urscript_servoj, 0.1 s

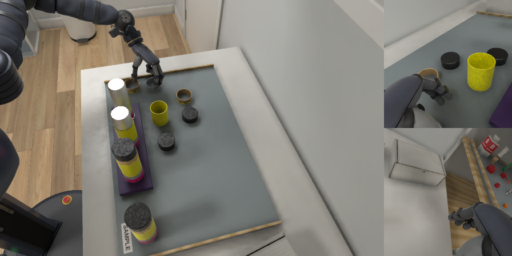R joints 90 57 -68 130 69 -95 68, 465 -197 253, 0 0 -100, 100 0 0, 96, tips 15 -12 123, 21 106 124, 4 106 125, -13 107 122, -28 104 102. L joints 79 115 -104 95 144 -52 -44, 300 537 75, -4 -49 -87, -100 8 0, 68, tips 15 -5 125, 24 -88 126, 6 -88 125, -10 -41 64, -22 -40 58. Torso joints 624. Base. Camera 604 -95 772, -11 56 -83, 98 22 2
servoj([1.5737, 0.9957, -1.1808, 2.2646, 1.2080, -1.6561, 1.1867]) # right
rq_move(0) # right
set_thumb([0.015, -0.012, 0.123]) # right
set_index([0.021, 0.106, 0.124]) # right
set_middle([0.004, 0.106, 0.125]) # right
set_ring([-0.013, 0.107, 0.122]) # right
set_little([-0.028, 0.104, 0.102]) # right
servoj([1.3870, 2.0121, -1.8152, 1.6605, 2.5126, -0.9002, -0.7675]) # left
rq_move(74) # left
set_thumb([0.015, -0.005, 0.125]) # left
set_index([0.024, -0.088, 0.126]) # left
set_middle([0.006, -0.088, 0.125]) # left
set_ring([-0.010, -0.041, 0.064]) # left
set_little([-0.022, -0.040, 0.058]) # left
set_torso([0.624])
set_base([0.000, 0.000, 0.0000])

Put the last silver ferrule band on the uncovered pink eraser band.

servoj([1.4012, 1.9755, -1.8252, 1.5459, 2.5317, -0.9094, -0.7757]) # left
rq_move(73) # left
set_index([0.024, -0.089, 0.126]) # left
set_ring([-0.010, -0.041, 0.066]) # left
set_base([0.000, 0.000, 0.0001])
